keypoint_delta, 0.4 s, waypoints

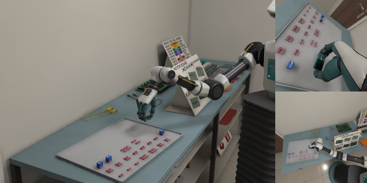R 48 632 1510, 0 100 1, -68 1 -73, 41, tips 15 19 124, 23 75 125, 6 74 125, -10 40 61, -21 40 55. Base. Camera 722, 0 31 95, 100 0 0

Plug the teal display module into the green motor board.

R460385617490498495518500510t500504500i501498500m500498500r500500501l500500500 B500500500
